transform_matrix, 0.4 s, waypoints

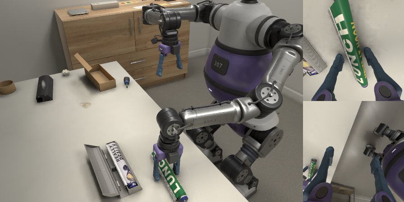R 444 3 203, 0 0 -100, -99 -15 0, 100. L 654 353 18, 5 -1 -100, -100 9 -5, 57. Camera 929 844 669, -35 -76 -54, -90 44 -3
right matrix: 0.154 -0.988 0.001 0.444 -0.988 -0.154 -0.001 0.003 0.001 -0.001 -1.000 0.203; gripper: 0.100
left matrix: -0.087 -0.995 0.049 0.654 -0.996 0.086 -0.007 0.353 0.002 -0.049 -0.999 0.018; gripper: 0.057

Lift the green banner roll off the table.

right matrix: 0.154 -0.988 0.000 0.445 -0.988 -0.154 -0.002 0.003 0.002 0.000 -1.000 0.203
left matrix: -0.086 -0.995 0.052 0.655 -0.996 0.086 -0.005 0.354 0.001 -0.053 -0.999 0.015; gripper: 0.000
